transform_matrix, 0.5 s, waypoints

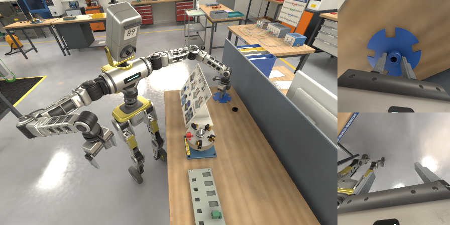R 360 -349 1102, 0 0 -100, 39 -92 0, 110. L 381 606 900, 0 0 -100, 0 100 0, 39. Base. Camera 865 -388 1688, -57 48 -67, 69 72 -7
right matrix: 0.920 0.391 0.001 0.360 0.391 -0.920 -0.002 -0.349 0.000 0.003 -1.000 1.102; gripper: 0.110
left matrix: -1.000 0.000 0.000 0.381 0.000 1.000 -0.002 0.606 0.000 -0.002 -1.000 0.900; gripper: 0.039
base: 0.000 0.000 0.000

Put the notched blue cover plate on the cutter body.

right matrix: 0.920 0.391 -0.003 0.360 0.391 -0.920 0.000 -0.349 -0.003 -0.001 -1.000 1.102
left matrix: -1.000 0.000 0.000 0.413 0.000 1.000 -0.002 0.567 0.000 -0.002 -1.000 0.966; gripper: 0.029
